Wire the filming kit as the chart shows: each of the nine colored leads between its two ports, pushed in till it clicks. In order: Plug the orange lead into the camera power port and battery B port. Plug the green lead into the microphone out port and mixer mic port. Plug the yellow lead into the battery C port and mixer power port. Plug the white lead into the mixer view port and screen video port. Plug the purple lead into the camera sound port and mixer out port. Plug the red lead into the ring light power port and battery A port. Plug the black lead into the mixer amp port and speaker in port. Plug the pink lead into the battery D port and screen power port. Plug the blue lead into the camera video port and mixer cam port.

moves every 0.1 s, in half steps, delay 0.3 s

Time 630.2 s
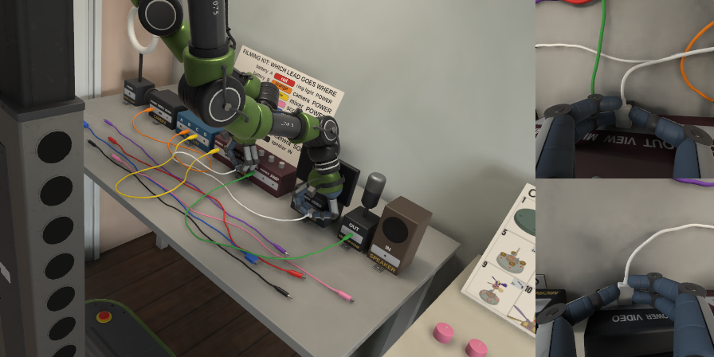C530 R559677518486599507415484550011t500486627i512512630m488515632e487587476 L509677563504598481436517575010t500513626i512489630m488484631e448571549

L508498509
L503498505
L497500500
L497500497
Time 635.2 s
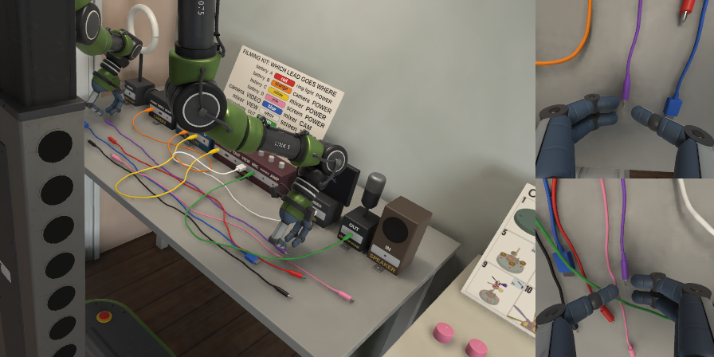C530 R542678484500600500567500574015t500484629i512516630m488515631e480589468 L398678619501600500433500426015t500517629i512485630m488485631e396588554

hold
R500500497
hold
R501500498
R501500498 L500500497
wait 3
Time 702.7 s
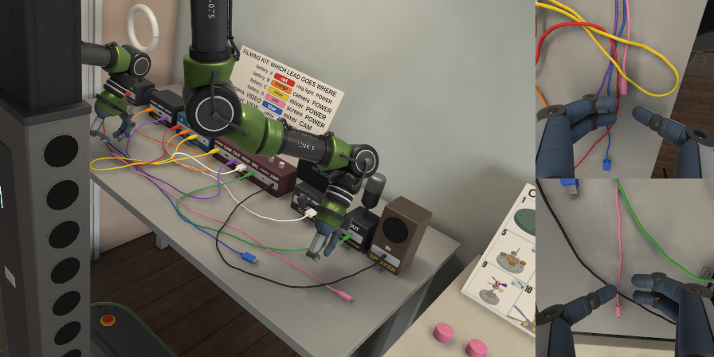C530 R560671469500600500550500586018t500482630i512517631m488517631e489588466 L418671565504600505433507426017t500518630i512483630m488483630e377583513

R508498491 L495524503495500503500
R523498475 L495544503491500508500
R553498450 L495544503491500508500
R578502430 L499528502493500505500
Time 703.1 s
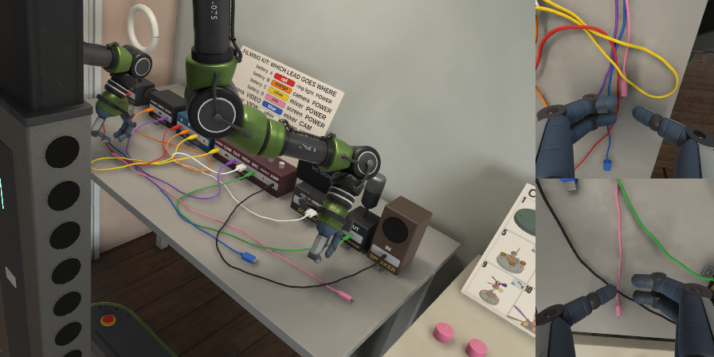C530 R560671468500600500550500586018t500482630i512517631m488517631e489588466 L418673566503600504433505426017t500518630i512483630m488483630e378583513

R584512422 L498512499
R576524428 L498506499
R551530449
R529528469
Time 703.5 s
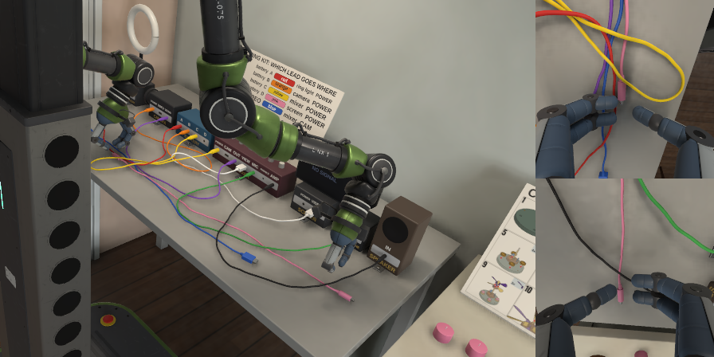C530 R571672459500600500550500586018t500482630i512517631m488517631e499587466 L418678566501600500433500426017t500518630i512483630m488483630e382585517

R512522486
R505514494
hold
hold
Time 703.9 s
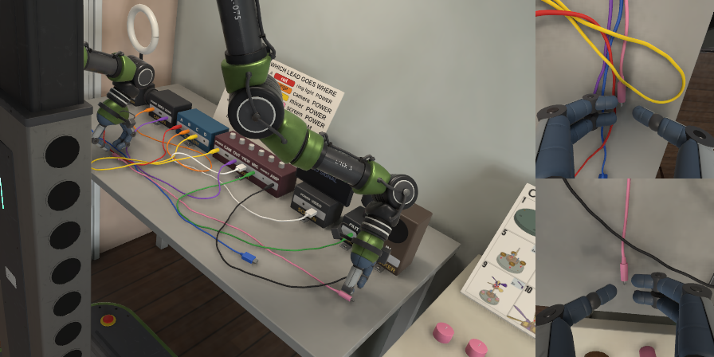C530 R578677452500600500550500586018t500482630i512517631m488517631e509584465 L418678566500600500433500426017t500518630i512483630m488483630e382585517

hold
hold
L497506503500498500500
L498512506500496500500
L498520509500492500500
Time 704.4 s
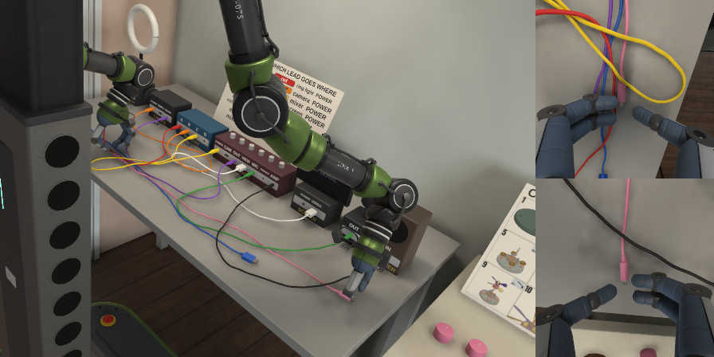C530 R579678452500600500550500586018t500482630i512517631m488517631e510584465 L418678566500600500433500426017t500518630i512483630m488483630e382585517

L499526507500492500500
L499524504500492500500
L500518500500492500500
L506508492
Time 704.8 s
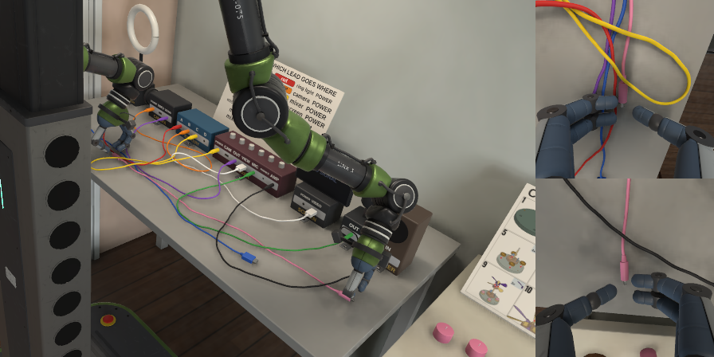C530 R579678452500600500550500586018t500482630i512517631m488517631e510584465 L418681567500600500435500424017t500518630i512483630m488483630e383586519

L516504484
L524500478
L527500478
L520500483
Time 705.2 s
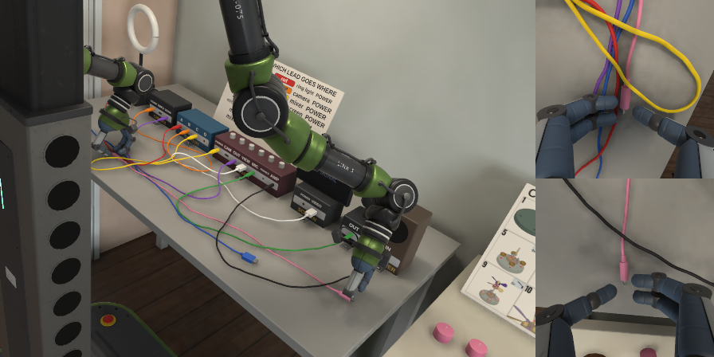C530 R579678452500600500550500586018t500482630i512517631m488517631e510584465 L419683566500600500438500421017t500518630i512483630m488483630e384586520

L512500489
L505500494
hold
hold
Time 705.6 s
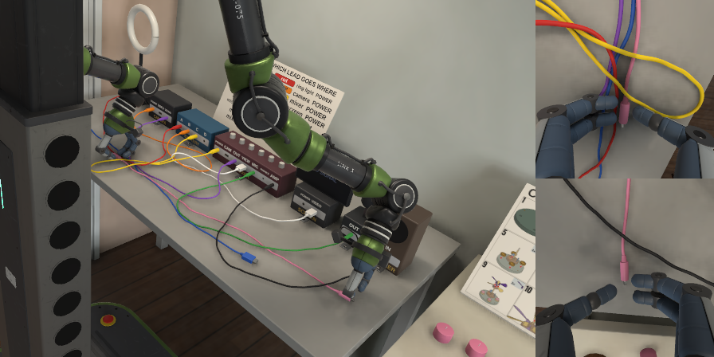C530 R579678452500600500550500586018t500482630i512517631m488517631e510584465 L423683563500600500438500421017t500518630i512483630m488483630e382586521

hold
R488506505500502500500 L497504500
R480514512500504500500 L496508499
R471526515500506500500 L494508500
